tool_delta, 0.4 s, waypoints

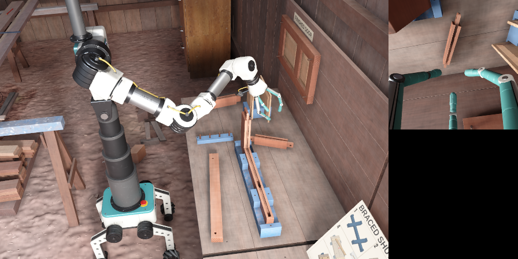R 308 1011 1388, 46 88 4, 48 -29 83, 57, tips 0 -35 199, 30 17 199, -30 18 200. Base. Camera 1972, -3 62 79, 100 5 0

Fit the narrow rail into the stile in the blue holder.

R561472609518481463501t500500500i500500500m500500499 B500500500
